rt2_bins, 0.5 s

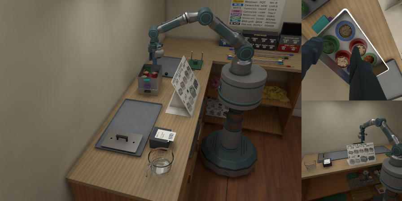R 685 169 219, 0 0 -100, -64 77 0, 58. Base. Camera 160 1872 1116, 26 -78 -58, -96 -29 -3

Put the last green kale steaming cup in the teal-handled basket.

0 164 41 117 130 128 167 92 128 128 128
